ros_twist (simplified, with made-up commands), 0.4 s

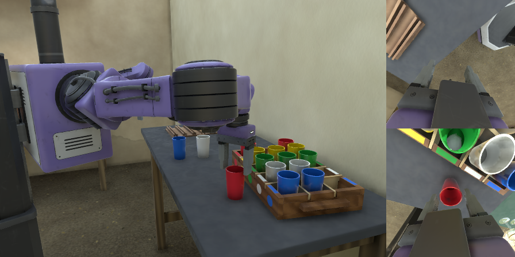R 404 -343 92, 0 0 -100, 18 -98 0, 65. L 512 333 129, 0 0 -100, -96 -26 0, 74. Base. Camera -138 -830 384, 61 75 -24, 77 -63 -3

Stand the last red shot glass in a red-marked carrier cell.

right_twist: {linear: {x: 0.002, y: 0.000, z: -0.020}, angular: {x: 0.00, y: 0.00, z: 0.00}}
right_gripper: {position: 0.065}
left_twist: {linear: {x: 0.000, y: 0.000, z: 0.000}, angular: {x: 0.00, y: 0.00, z: 0.00}}
left_gripper: {position: 0.074}
cmd_vel: {linear: {x: 0.000, y: 0.000}, angular: {z: 0.000}}
